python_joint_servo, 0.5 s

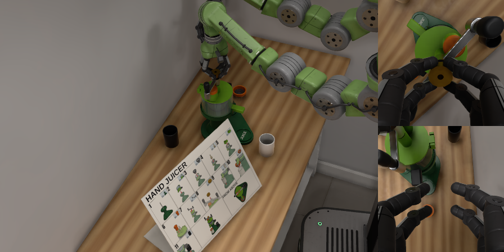R joints 20 42 50 19 148 148 129, 647 -288 321, 8 44 -90, 95 -30 -6, 27, tips 19 -22 147, 18 22 146, -18 22 146, -18 -22 146. L joints -31 58 22 34 117 152 -9, 603 -120 312, 0 0 -100, 92 40 0, 6, tips 19 10 146, 18 -12 146, -18 -12 146, -18 11 146. Torso joints 831. Base. Camera 337 1259 1572, 18 -65 -74, -98 -19 -8
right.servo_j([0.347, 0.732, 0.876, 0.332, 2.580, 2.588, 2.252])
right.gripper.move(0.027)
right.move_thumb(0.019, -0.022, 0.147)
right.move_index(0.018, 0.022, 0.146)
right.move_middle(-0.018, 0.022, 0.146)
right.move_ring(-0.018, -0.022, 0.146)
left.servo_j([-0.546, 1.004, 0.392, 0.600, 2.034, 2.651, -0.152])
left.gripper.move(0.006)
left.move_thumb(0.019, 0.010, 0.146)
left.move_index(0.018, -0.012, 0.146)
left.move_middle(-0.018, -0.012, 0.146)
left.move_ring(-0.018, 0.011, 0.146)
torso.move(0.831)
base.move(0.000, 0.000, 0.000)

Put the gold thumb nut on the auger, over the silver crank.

right.servo_j([0.346, 0.729, 0.880, 0.332, 2.579, 2.589, 2.252])
right.move_thumb(0.019, -0.021, 0.146)
left.servo_j([-0.546, 0.973, 0.568, 0.385, 2.157, 2.497, -1.092])
left.gripper.move(0.000)
left.move_thumb(0.018, -0.001, 0.141)
left.move_index(0.019, 0.004, 0.139)
left.move_middle(-0.017, 0.004, 0.139)
left.move_ring(-0.017, -0.002, 0.141)
